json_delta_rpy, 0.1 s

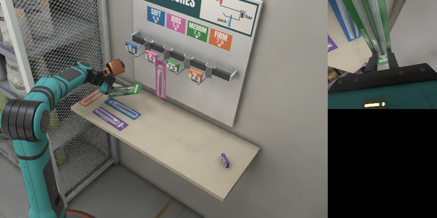R 603 356 139, 79 -34 -50, 59 62 52, 25. Camera -11 -777 1111, 46 61 -65, 82 -58 4

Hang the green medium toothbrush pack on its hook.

{"arm": {"position": {"x": -2.7, "y": -10.8, "z": 4.2}, "rotation": {"roll": -1.6, "pitch": -3.3, "yaw": 2.0}, "grip": 0.21}}
